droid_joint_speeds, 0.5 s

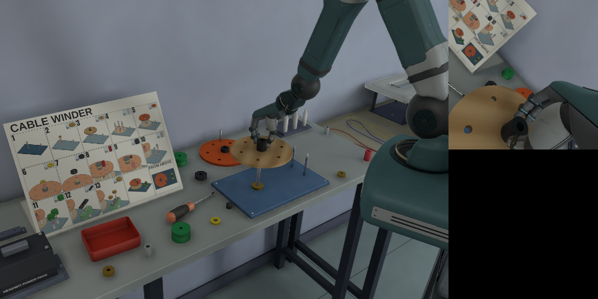R joints 16 26 135 -19 0, 491 -108 180, 0 0 -100, 96 -28 0, 21, tips 15 29 124, 24 66 125, 6 64 124. Torso joints 792. Base. Camera 41 937 787, 42 -76 -49, -86 -50 3

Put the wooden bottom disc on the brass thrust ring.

[0.00, 0.06, 0.00, -0.07, 0.00, 0.94, 0.000, 0.000, 0.000, 0.000, 0.000, 0.000, 0.000, 0.000, 0.000, 0.000, 0.000, 0.000, 0.000]
